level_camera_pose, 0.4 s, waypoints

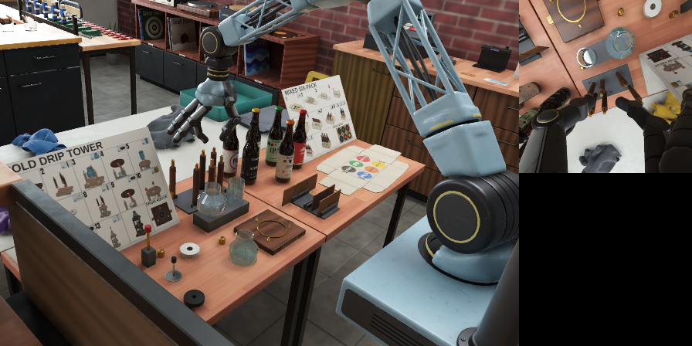R -83 534 1243, 0 100 0, -90 -1 -43, 35, tips 0 -30 176, 30 125 157, 0 28 178, -30 125 157. Base. Camera 772, 5 46 89, 99 -10 0
R479634561500600500410499457035t500500500i500500500m500500500r500500500 B500500500

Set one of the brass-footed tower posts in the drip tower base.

R479644566500600500400500505035
